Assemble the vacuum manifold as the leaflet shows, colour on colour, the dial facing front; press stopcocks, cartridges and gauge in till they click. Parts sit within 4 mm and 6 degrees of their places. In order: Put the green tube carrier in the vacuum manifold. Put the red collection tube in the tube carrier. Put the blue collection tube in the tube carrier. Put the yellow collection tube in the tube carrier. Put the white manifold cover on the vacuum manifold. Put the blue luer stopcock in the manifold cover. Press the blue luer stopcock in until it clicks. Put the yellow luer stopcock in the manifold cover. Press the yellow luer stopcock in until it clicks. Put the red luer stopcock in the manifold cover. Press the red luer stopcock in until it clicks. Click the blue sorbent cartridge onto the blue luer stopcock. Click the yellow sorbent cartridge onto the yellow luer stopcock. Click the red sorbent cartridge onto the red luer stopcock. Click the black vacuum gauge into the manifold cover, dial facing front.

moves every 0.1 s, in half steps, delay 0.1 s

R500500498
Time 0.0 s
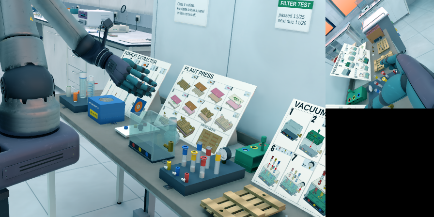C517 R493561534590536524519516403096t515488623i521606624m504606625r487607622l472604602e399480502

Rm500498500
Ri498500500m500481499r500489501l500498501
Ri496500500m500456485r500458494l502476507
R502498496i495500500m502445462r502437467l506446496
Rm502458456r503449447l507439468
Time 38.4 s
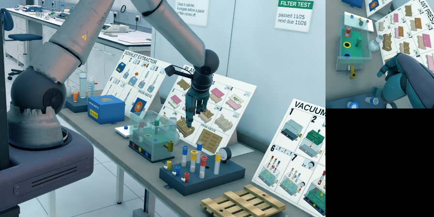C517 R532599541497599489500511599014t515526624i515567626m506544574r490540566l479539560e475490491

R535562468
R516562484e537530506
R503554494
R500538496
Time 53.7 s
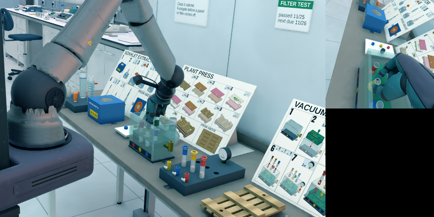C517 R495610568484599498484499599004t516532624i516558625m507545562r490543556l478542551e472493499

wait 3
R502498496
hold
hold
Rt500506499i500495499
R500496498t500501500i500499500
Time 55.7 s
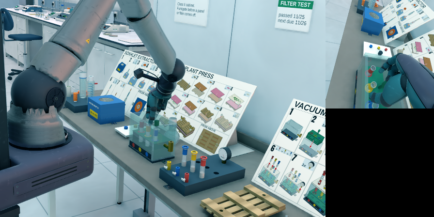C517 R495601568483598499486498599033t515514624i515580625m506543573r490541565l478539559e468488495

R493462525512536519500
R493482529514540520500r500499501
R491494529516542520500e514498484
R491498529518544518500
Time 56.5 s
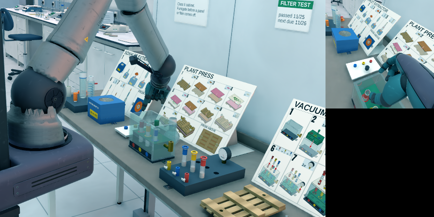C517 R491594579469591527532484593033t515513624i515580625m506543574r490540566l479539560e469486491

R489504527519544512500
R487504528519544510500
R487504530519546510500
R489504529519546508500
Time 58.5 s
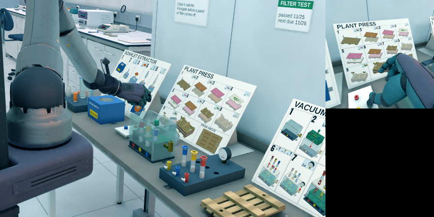C517 R485601605529571564596476483033t515513624i515580625m506543574r490540566l479539560e420508521

R500520516502548518500
R500522516504548518500
R500524516504546516500
R500526516504546516500
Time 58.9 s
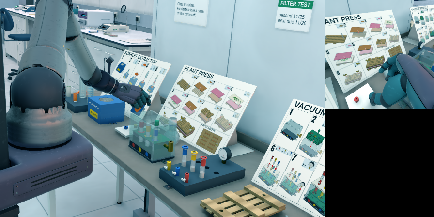C517 R485604608538573556590484460033t515513624i515580625m506543574r490540566l479539560e425512525

R500532516506546515500
R500538518508546515500
R500550516508544513500
R500562514507540511500
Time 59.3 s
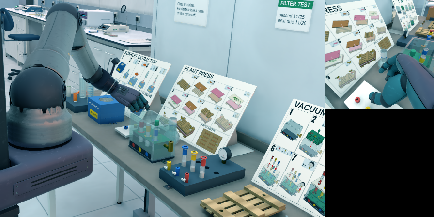C517 R485610611546576546576494435033t515513624i515580625m506543574r490540566l479539560e431527532

R501564510507532509500
R501560506
R500542502
R500524498
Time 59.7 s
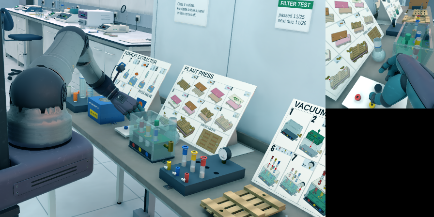C517 R486621613550577541564500423033t515513624i515580625m506543574r490540566l479539560e434541535

hold
R500500496500500500500
hold
hold
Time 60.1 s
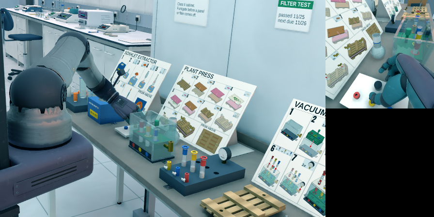C517 R486623613550577540563500423033t515513624i515580625m506543574r490540566l479539560e434542535

R500506498t500505500i500495500
R502514498
R502524498t500505500i500495500
R502526496t500504500i500495500
R500524496t500504500i500495500e493528505
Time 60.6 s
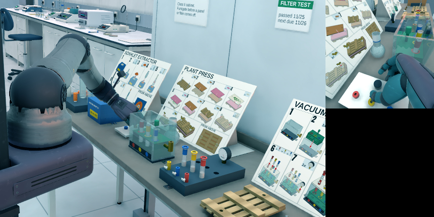C517 R486626613550577540563500423026t515518624i515575625m506543574r490540566l479539560e435545536

R500520496t500504500i500495500
R500514498t500504500i500494500
Rt500504500i500495500
Rt500504500i500494500
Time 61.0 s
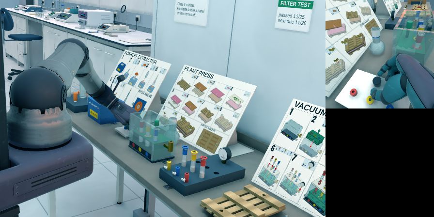C517 R486629613550577540563500423018t515523624i515568626m506543574r490540566l479539560e434548536

Rt500504500i500494500
Rt500504500i500494500
Rt500505500
Rt500505500i500500499
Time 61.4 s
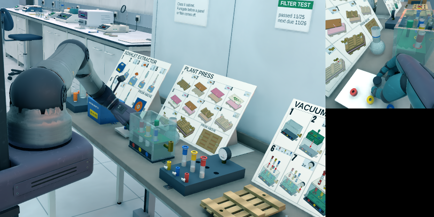C517 R486629613550577540563500423012t515527624i515563626m506543574r490540566l479539560e434548536

Rt500501500i501498500
Rt500506498i501490497m500500499r500500499l500500499
R500498496t501513496i503483495m500500497r500500497l501500497
Rt501518494i503479492
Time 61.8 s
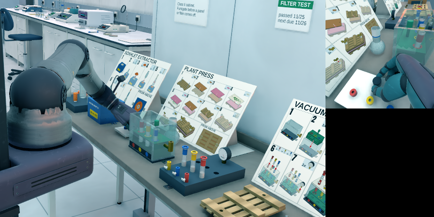C517 R486629613550577540563500423008t515529624i515561625m507544573r490540565l479539559e434548536

Ri503481493m500500497r500500497l501501497
Rt501519494m500500497r500500497l501501497
Rt502518494m500500497
R500488498m500500497r500500497l500500498
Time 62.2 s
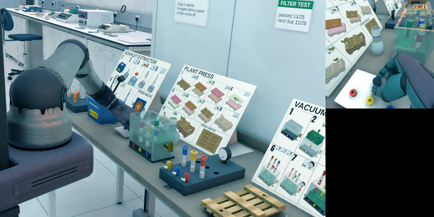C517 R486629613550577540563500423007t515530624i515560625m507544569r490540561l479540555e434548536

R500470498m500500497r500500497l500500498
R500438498
R500404496m500500497r500501498l500501498
R499376494
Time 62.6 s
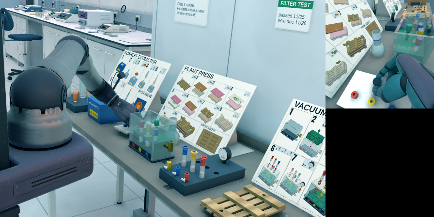C517 R486622613550577541563500423008t513529624i516560625m507544566r491540558l479540553e434541535

R501360494
R505360487500492500500t505519494m500501498r499501499l500501499e495392470
R511372475500478500500e491372457
R516392462498464498500
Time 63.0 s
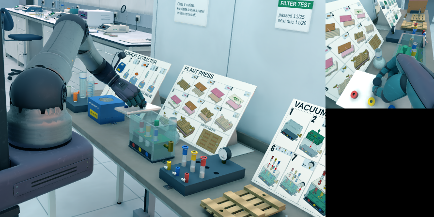C517 R486600612548577543567500425008t514529624i516560625m507545563r490541557l478541551e433523530

R521420451498456498500r500502499
R522446449498452498500
R522464447498452500500
R524476447498452498500
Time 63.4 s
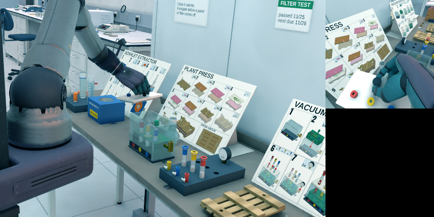C517 R489589605536577553584498445008t514529624i516560625m507545563r490543556l478542551e433503519

R524482447498452498500
R522488449498450498500
R522492449498450498500
R522494449498450498500e497458456
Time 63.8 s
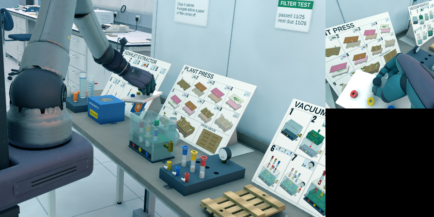C517 R493587598521577560596496471008t514529624i516560625m507545563r490543556l478542551e435492510

R522494449498450498500e492466463
R521494451498452498500e492472469
R521496451498456500500e516474468
R521500453496458500500t505520494i503483494e560472459
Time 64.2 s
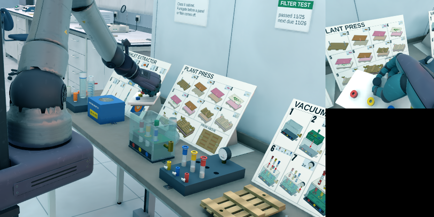C517 R496587591507578563600495495008t514529624i516560625m507545563r490543556l478542551e434488505

R523500453496458498500e602470444
R523498455498454498500e629472429
R523494453500452498500
R521492455502450498500
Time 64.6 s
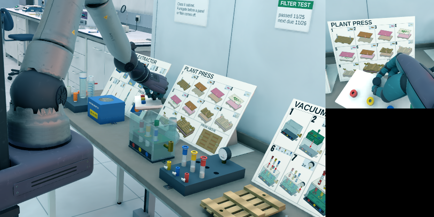C517 R499588583491579560597494522008t515529624i516560625m507545563r490543556l478542551e452482494

R521492455502448498500
R521494455502448498500
R521498457502450498500
R522502459502454498500
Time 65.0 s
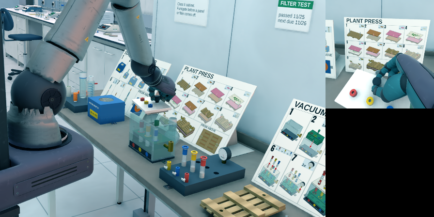C517 R502588576475580555587494549008t515529624i516560625m507545563r490543556l478542551e475483478

R518510468504464498500
R514516478504476498500
R507514489
R502508496502494500500
